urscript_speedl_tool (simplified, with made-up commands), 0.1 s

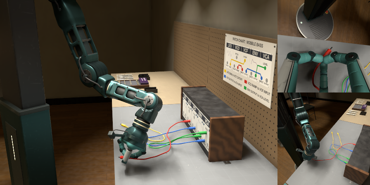R -60 541 1021, -34 88 34, 29 -25 92, 2, tips 0 -10 136, 6 3 133, -9 5 136. Base. Camera 576, -1 27 96, 100 2 0

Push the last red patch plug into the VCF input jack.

speedl(in_tool([-0.012, 0.048, -0.023, -0.30, -0.57, 0.51]), a=5)
rq_move(255)
set_thumb([0.000, 0.000, 0.000])
set_index([0.000, 0.000, 0.000])
set_middle([0.000, 0.000, 0.000])
set_base([0.000, 0.000, 0.00])
